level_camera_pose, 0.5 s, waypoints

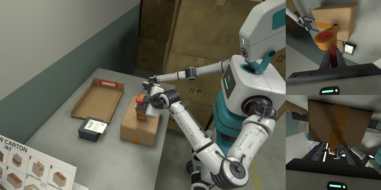R 109 766 938, -22 -8 -97, 98 0 -22, 89. L 46 595 662, -38 70 60, -19 58 -79, 22. Base. Camera 911, 6 62 78, 99 -10 0
R527691485478492403598500478089 L511649415462570560481558421022 B500500500

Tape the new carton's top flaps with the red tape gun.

R528696484479497402598500479090 L507651396463568563483562423000 B501500500
